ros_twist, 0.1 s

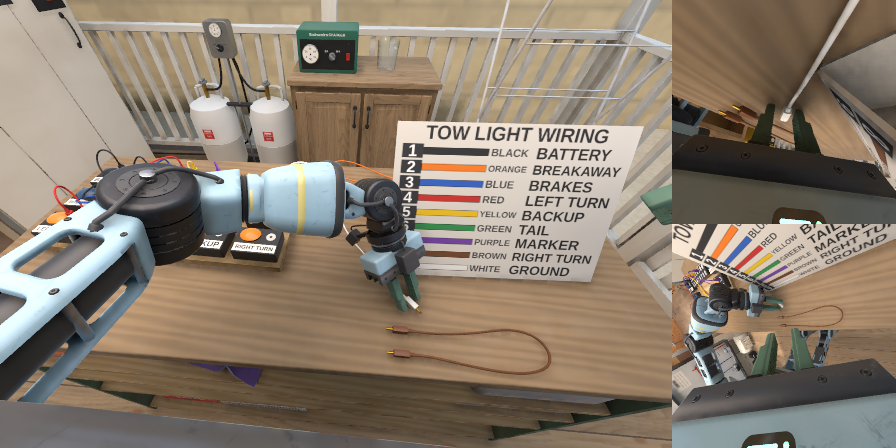R 423 -342 1143, 9 58 -81, -8 -81 -58, 21. L 429 -110 876, -42 -38 -82, 67 -74 0, 26. Base. Head 5 47. Camera 177 7 1346, 68 6 -73, 8 -100 0

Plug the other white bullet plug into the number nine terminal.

right_twist: {linear: {x: 0.000, y: 0.000, z: 0.000}, angular: {x: 0.00, y: 0.00, z: 0.00}}
right_gripper: {position: 0.021}
left_twist: {linear: {x: 0.000, y: 0.000, z: 0.000}, angular: {x: 0.00, y: -0.03, z: 0.00}}
left_gripper: {position: 0.026}
cmd_vel: {linear: {x: 0.000, y: 0.000}, angular: {z: 0.00}}
head: {pan: 0.00, tilt: 0.00}
